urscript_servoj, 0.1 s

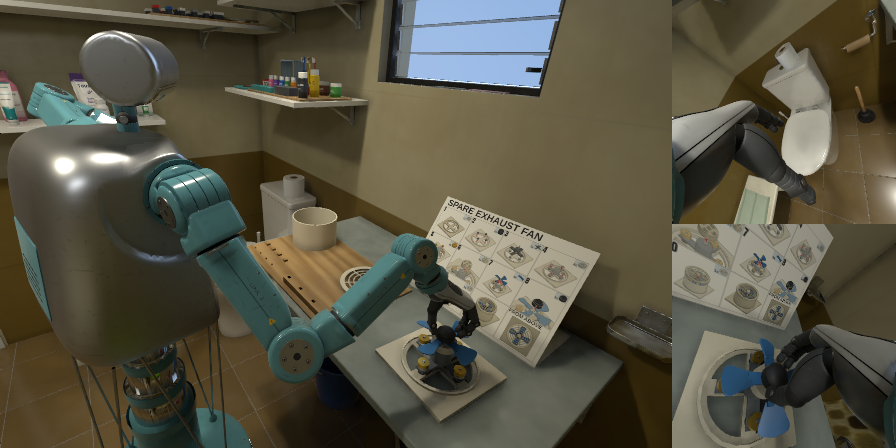R joints 12 36 28 104 14 -92 27, 419 -580 110, -1 0 -100, 65 -76 -1, 40, tips 14 19 124, 23 75 125, 7 74 125. L joints 27 109 -46 135 43 -49 86, 366 446 157, 0 0 -100, -91 -42 0, 96, tips 15 12 123, 21 -106 124, 4 -106 125. Torso joints 328. Base. Camera -194 -767 627, 69 59 -42, 66 -75 4
servoj([0.2141, 0.6224, 0.4893, 1.8119, 0.2471, -1.5977, 0.4768]) # right
rq_move(148) # right
set_thumb([0.014, 0.019, 0.124]) # right
set_index([0.023, 0.075, 0.125]) # right
set_middle([0.007, 0.074, 0.125]) # right
servoj([0.4754, 1.9054, -0.7988, 2.3573, 0.7504, -0.8599, 1.5031]) # left
rq_move(0) # left
set_thumb([0.015, 0.012, 0.123]) # left
set_index([0.021, -0.106, 0.124]) # left
set_middle([0.004, -0.106, 0.125]) # left
set_torso([0.328])
set_base([0.000, 0.000, 0.0000])

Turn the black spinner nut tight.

servoj([0.1353, 0.7020, 0.5828, 1.7440, 0.6174, -1.4619, 0.0554]) # right
rq_move(144) # right
set_thumb([0.015, 0.018, 0.124]) # right
set_middle([0.007, 0.075, 0.125]) # right
servoj([0.4758, 1.9064, -0.7960, 2.3572, 0.7544, -0.8609, 1.5007]) # left
set_torso([0.327])
